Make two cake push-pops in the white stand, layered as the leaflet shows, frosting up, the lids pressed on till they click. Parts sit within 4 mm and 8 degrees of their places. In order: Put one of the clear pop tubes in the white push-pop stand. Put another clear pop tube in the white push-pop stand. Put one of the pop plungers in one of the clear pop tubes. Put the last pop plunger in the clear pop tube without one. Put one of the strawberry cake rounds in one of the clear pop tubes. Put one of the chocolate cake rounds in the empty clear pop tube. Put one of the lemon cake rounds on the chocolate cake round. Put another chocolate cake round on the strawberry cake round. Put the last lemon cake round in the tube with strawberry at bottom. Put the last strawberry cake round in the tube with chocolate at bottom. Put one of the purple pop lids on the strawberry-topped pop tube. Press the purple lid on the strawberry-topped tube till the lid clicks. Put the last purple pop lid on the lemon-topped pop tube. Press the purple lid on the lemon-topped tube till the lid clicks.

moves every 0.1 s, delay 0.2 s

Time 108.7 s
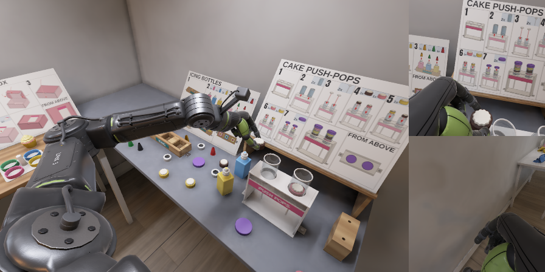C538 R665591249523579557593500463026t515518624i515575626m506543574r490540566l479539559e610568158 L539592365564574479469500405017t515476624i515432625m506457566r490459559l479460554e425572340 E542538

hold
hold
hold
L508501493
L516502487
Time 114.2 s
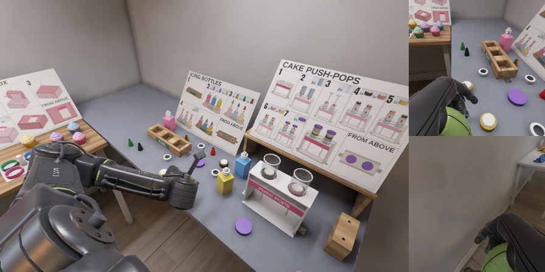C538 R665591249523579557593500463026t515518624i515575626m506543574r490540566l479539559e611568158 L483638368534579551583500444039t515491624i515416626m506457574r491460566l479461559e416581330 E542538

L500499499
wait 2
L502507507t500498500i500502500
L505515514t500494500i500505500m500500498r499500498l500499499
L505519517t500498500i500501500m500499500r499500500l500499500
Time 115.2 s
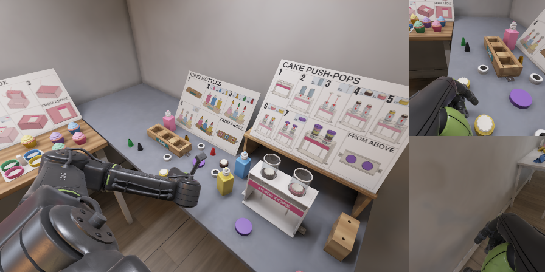C538 R665591249523579557593500463026t515518624i515575626m506543574r490540566l479539559e611568158 L485647375534579551584500445033t515486624i515420626m506456573r490460565l479460559e420588330 E542538

L499512499
L499506499
hold
hold
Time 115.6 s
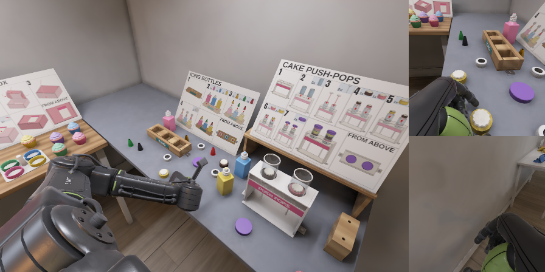C538 R665591249523579557593500463026t515518624i515575626m506543574r490540566l479539559e611568158 L485654376534579552584500445032t515486624i515421626m506457574r490460566l478461559e421591330 E542538

hold
L499499500
Lt500495500i500505500
hold
Lt500495500i500505500
Lt500496500i500506500
Lt500496500i500506500
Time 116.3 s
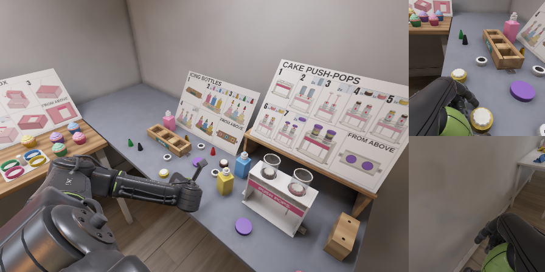C538 R665591249523579557593500463026t515518624i515575626m506543574r490540566l479539559e611568158 L485654376534579552584500445027t515482624i515424626m506457574r490460566l478461559e421591330 E542538

Lt500496500i500506500
Lt500496500i500506500
Lt500497499i500504499
Lt501494499i501506498m500500497r500499498l501499498
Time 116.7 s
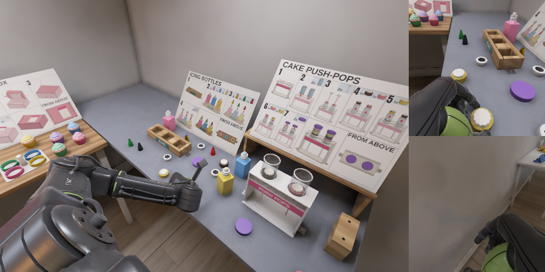C538 R665591249523579557593500463026t515518624i515575626m506543574r490540566l479539559e611568158 L485654376534579552584500445021t515479625i515430626m506457574r490460566l478461559e421591330 E542538

Lr500500497
Lt500492499i500507499m500500497l501500497
Lm500500497r500500497l500500498
Lt500493499i500507499m500500497r500500497l500500498
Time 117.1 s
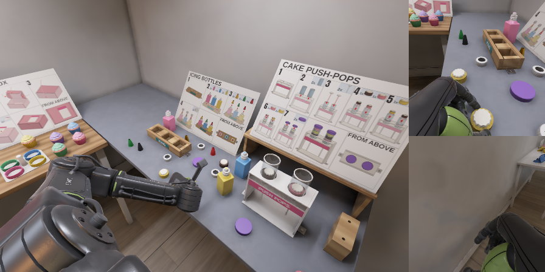C538 R665591249523579557593500463026t515518624i515575626m506543574r490540566l479539559e611568158 L485654376534579552584500445020t515478624i515431625m507456571r490460563l479461557e421591330 E542538

hold
Lm500500497r500499498l500499498
L499494500500502500500
L499485500500505500500
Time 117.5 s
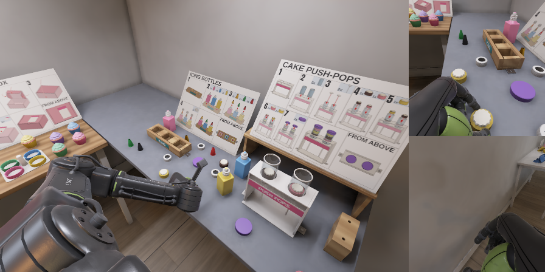C538 R665591249523579557593500463026t515518624i515575626m506543574r490540566l479539559e611568158 L485654376534579552584500445018t515478624i515432625m507456568r490460561l479460555e421591330 E542538

L499476499500508500500
L499469499500511500500
L502464500500514500500
L506460500500516500500
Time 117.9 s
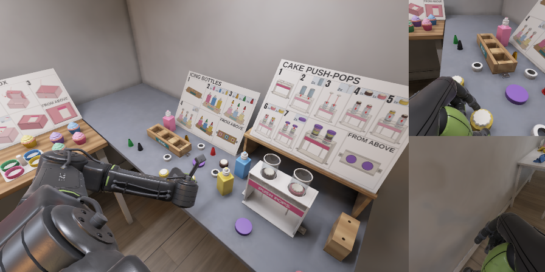C538 R665591249523579557593500463026t515518624i515575626m506543574r490540566l479539559e611568158 L486645376539579547577500436018t515477624i515432625m507456566r490459560l478460554e416582330 E542538

L513460499500517500500
L520462497500518500500
L527466496500518500500
L533469496500518500500
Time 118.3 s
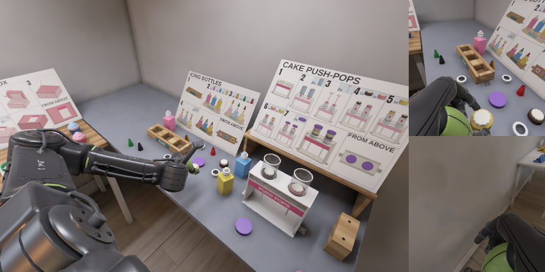C538 R665591249523579557593500463026t515518624i515575626m506543574r490540566l479539559e611568158 L492628376550579536558500419017t515477624i515433625m507456566r490459560l478460554e410569330 E542538

L538471497500518500500
L540473496500518500500
L539473496500517500500
L539473496500517499500
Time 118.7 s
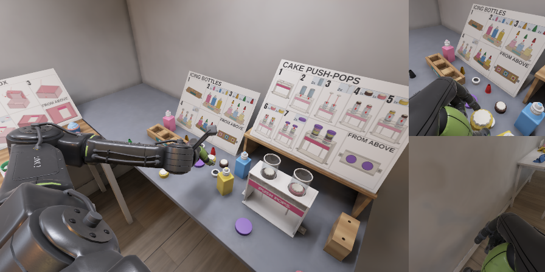C538 R665591249523579557593500463026t515518624i515575626m506543574r490540566l479539559e611568158 L508615373557579521534500406017t515477624i515433625m507456566r490459560l478460554e413570332 E542538

L539472495500518499500
L540472495500518500500
L539473496500518500500e526506514
L538474496500517500500e527503514
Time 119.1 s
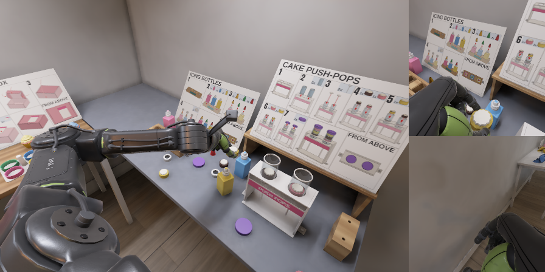C538 R665591249523579557593500463026t515518624i515575626m506543574r490540566l479539559e611568158 L526604371561579505508500400017t515477624i515433625m507456566r490459560l478460554e422576337 E542538

L534476496500515499500
L528480496500513499500
L518486497500509500500
L507493499
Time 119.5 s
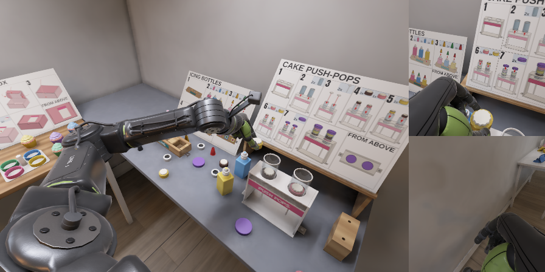C538 R665591249523579557593500463026t515518624i515575626m506543574r490540566l479539559e610568158 L541594368561579490485499401017t515477624i515433625m507456566r490459560l478460554e434577342 E542538

hold
hold
hold
L499499499
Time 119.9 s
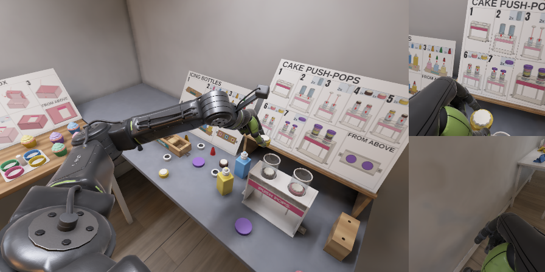C538 R665591249523579557593500463026t515518624i515575626m506543574r490540566l479539559e610568157 L543592368560579488481499402017t515477624i515433625m507456566r490459560l478460554e436577343 E542538

L502500494
L506502486
L508503480
L508503480
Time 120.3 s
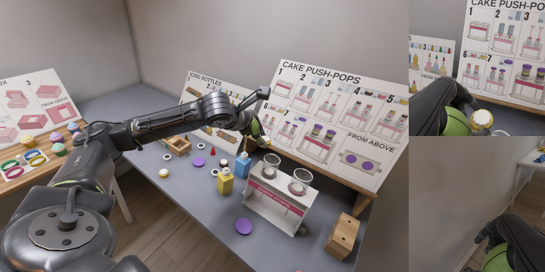C538 R665591249523579557593500463026t515518624i515575626m506543574r490540566l479539559e610568157 L545593365560579488481500402017t515477624i515433625m507456566r490459560l478460554e437578343 E542538

L507503483
L505505487
L503507491t499495499i501505499r500499499l500500499
L501508495
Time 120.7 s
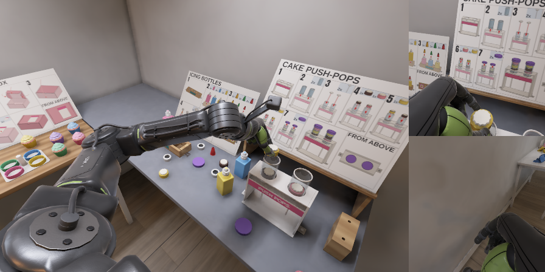C538 R665591249523579557593500463026t515518624i515575626m506543574r490540566l479539559e610568158 L548595358560579488482500402017t515477624i515433625m507456566r490459560l478460554e441580344 E542538

L500508498
L499507499
L499504500
L499501500
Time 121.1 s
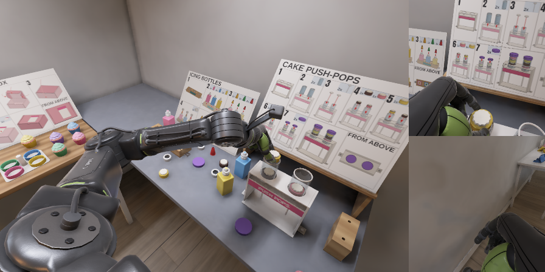C538 R665591249523579557593500463026t515518624i515575626m506543574r490540566l479539559e610568158 L549598357560579488481499402017t514476624i515433625m507456566r490458559l478460553e441582343 E542538

hold
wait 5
L498498499
Lt502495499
hold
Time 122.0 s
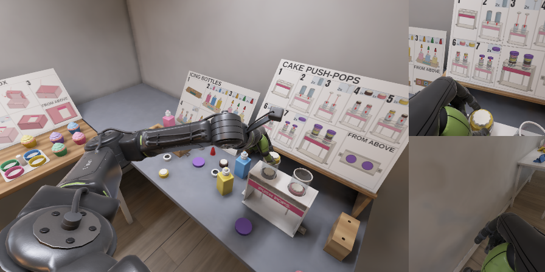C538 R665591249523579557593500463026t515518624i515575626m506543574r490540566l479539559e610568158 L549599357560579488481499402017t514476624i515433625m507456566r490458559l478460553e441582343 E542538

L499499500
Lt500497500i500503500
Lt499500500i500501500
Lt499502500i500498500
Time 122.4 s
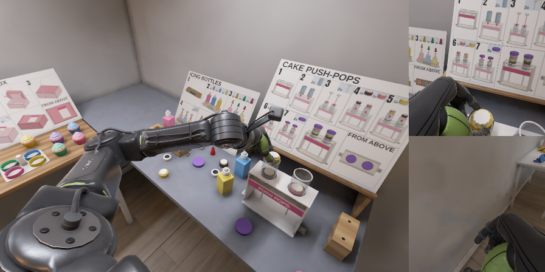C538 R665591249523579557593500463026t515518624i515575626m506543574r490540566l479539559e610568158 L549599357560579488482499402017t515476624i515432625m507456566r490458559l478460553e441582343 E542538

Lt499504500i500496500
Lt500508500i500490500m500500502r500500502l500500502
Lm500500505r500500503l500500503
Lt501504500m500500506r499499503l500500503
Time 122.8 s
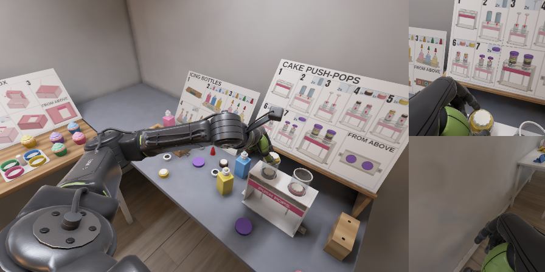C538 R665591249523579557593500463026t515518624i515575626m506543574r490540566l479539559e610568158 L549599357560579488481499402023t514481624i515428626m507456566r490458559l478460554e441582343 E542538

Lm500500505r500500502l500500503
Lm500500503r500500502
Lm500500502r500500502
Lr500500502l501500501
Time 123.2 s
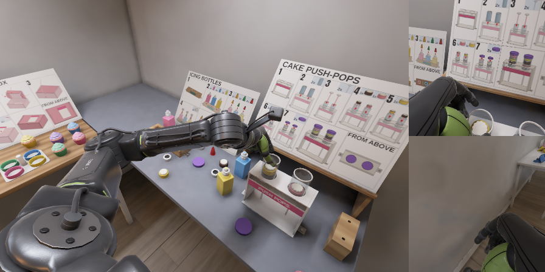C538 R665591249523579557593500463026t515518624i515575626m506543574r490540566l479539559e610568158 L549599357560579488481499402030t515485624i515422626m507457573r490458563l478460558e441582343 E542538

Lr500501501
Lr500501501
Ll500501501
Lr500501501
L497494502t500506500i500494500
L493484506500498500500r500501501
L485487515501496501500
L477503524500495503500e482491497
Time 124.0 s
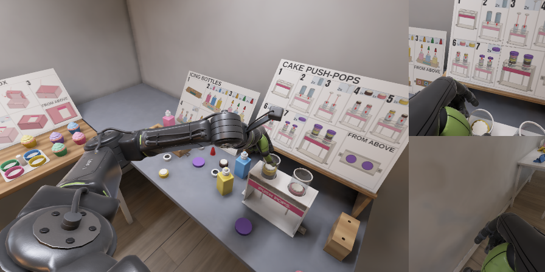C538 R665591249523579557593500463026t515518624i515575626m506543574r490540566l479539559e610568158 L548597358560579488482500402034t515487624i515419626m507457574r490459565l478461559e440581343 E542538

L472517531500493503500e476493494
L470524533500492503500e477494493
L470527532500493503500
L471526532500493503500
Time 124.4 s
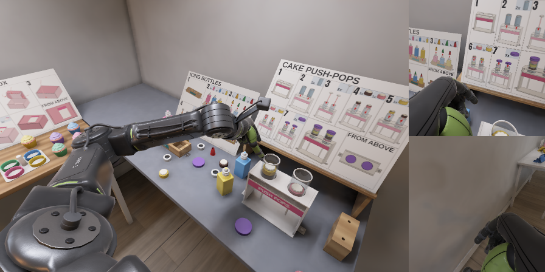C538 R665591249523579557593500463026t515518624i515575626m506543574r490540566l479539559e610568158 L538600369558581494491499400039t515490624i515416626m507457574r490460566l478461559e431578341 E542538

L472526532500492503500
L472526532500492503500
L472527531500493503500
L472528530501493503500
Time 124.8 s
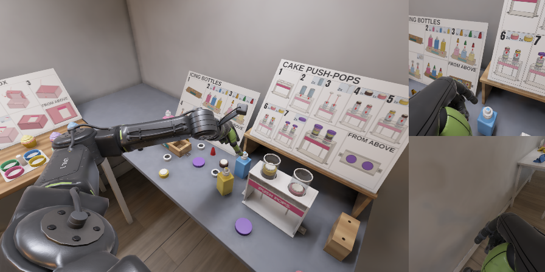C538 R665591249523579557593500463026t515518624i515575626m506543574r490540566l479539559e610568158 L526612384554584500502499400039t515490624i515416626m507457574r490460566l478461559e425577338 E542538

L475531527501493503500
L480534521500492503500
L488534514500493503500
L495531506501494503500
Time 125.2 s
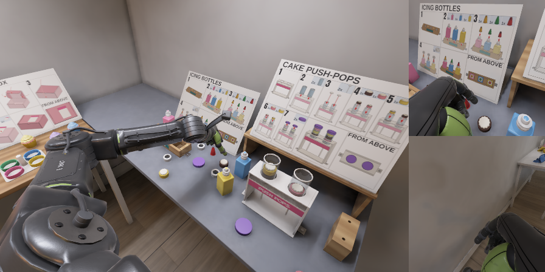C538 R665591249523579557593500463026t515518624i515575626m506543574r490540566l479539559e611568157 L515626397550586506513499401039t515490624i515416626m507457574r490460566l478461559e424580337 E542538

L498522501501495502500e508509501
L499509499
hold
hold
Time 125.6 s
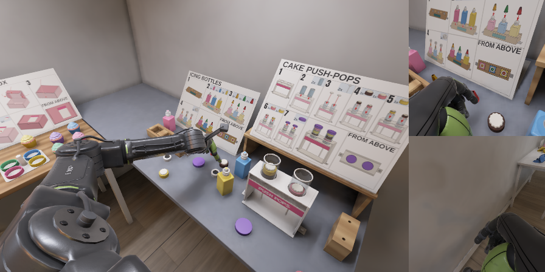C538 R665591249523579557593500463026t515518624i515575626m506543574r490540566l479539559e610568157 L513638400546588510521500402039t515490624i515416626m507457574r490460566l478461559e427583337 E542538

hold
L507506503t500497500i500501500
L513514507t500492500i500505500m500500498r500500498l501500499
L515519508500500501500t500497500i500501500m499500500r500500501l501500500
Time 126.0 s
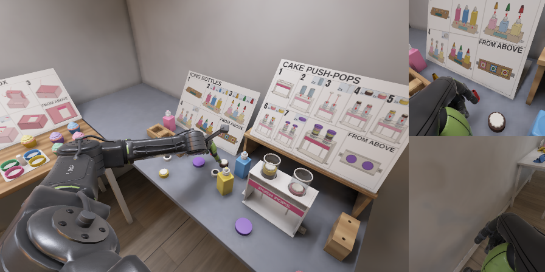C538 R665590249523579557593500463026t515518624i515575626m506543574r490540566l479539559e611568158 L514639400547588510521500402039t515490624i515416626m507457574r490460566l478461559e428585337 E542538

L514519508t500494500i500505500m500500499r500500499l500500499
L509518505500500500500t500501500i500501500m500500502r500500501l500500501
L504517502t500497500i500505500m500499500r500500499l500500499
L501515500t500502500i500500499m500500501r500500501l500500501
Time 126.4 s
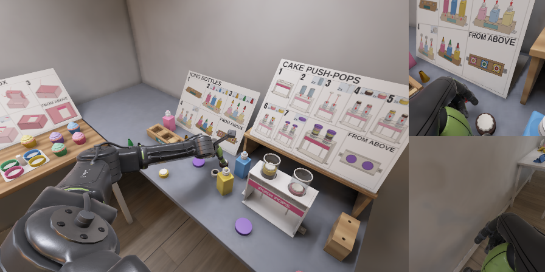C538 R665591249523579557593500463026t515518624i515575626m506543574r490540566l479539559e610568157 L520648403546588509520500402030t515484624i515421626m506457573r490460565l479461559e436591337 E542538

L500512500i500499500
L499506500i500498500
hold
hold
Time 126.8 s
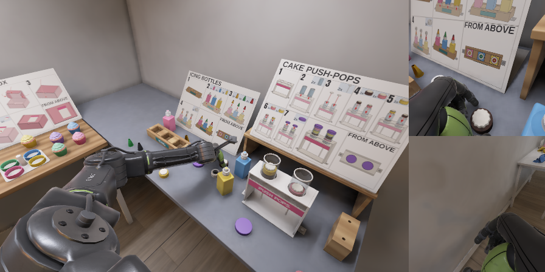C538 R665591249523579557593500463026t515518624i515575626m506543574r490540566l479539559e610568157 L520653404546588510521500402032t515486624i515420625m506457574r490460566l478461559e438593337 E542538

Lt500495500i500505500
hold
Lt500495500i500505500
Lt500496500i500506500
Lt500496500
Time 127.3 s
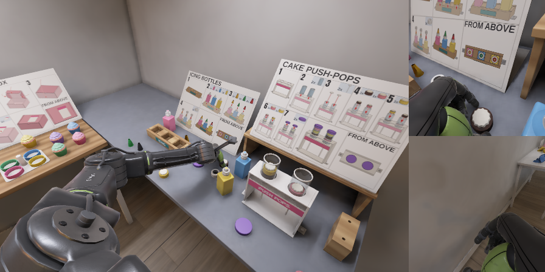C538 R665591249523579557593500463026t515518624i515575626m506543574r490540566l479539559e610568157 L520653404546588510521500402026t515481624i515425626m506457574r490460566l478461560e438593337 E542538

Lt500496500i500506500
Lt500496500i500506500
Lt500499499i500503499
Lt501495499i501506499m500500498r500500498l501500498
Lm500500497r500500497
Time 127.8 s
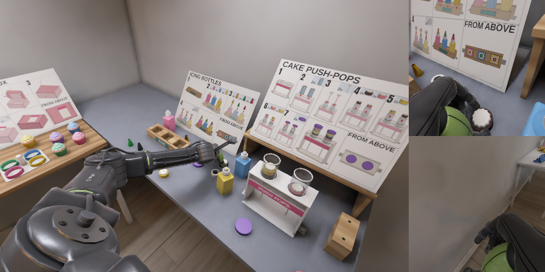C538 R665591249523579557593500463026t515518624i515575626m506543574r490540566l479539559e610568157 L520653404546588510521500402021t515479625i515430626m506457574r490460566l478461560e438593337 E542538

Lt501493499m500500497l501500497
Lt500493499i500505499m500500497r500500497
Li500506499m500500497r500500497l500500498
Lm500500497r500500497l500500498
hold
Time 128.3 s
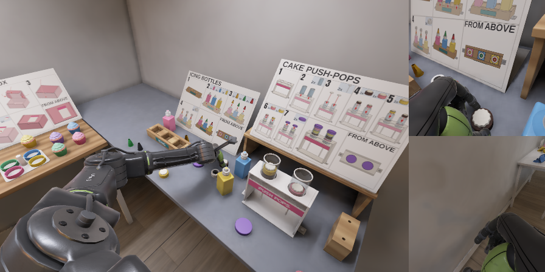C538 R665591249523579557593500463026t515518624i515575626m506543574r490540566l479539559e610568157 L520653404546588510521500402019t515477624i515431626m507456570r490460563l479461556e438593337 E542538

L500498499m500499498r500499498l500499498
L500490499
L499480500
L498471500
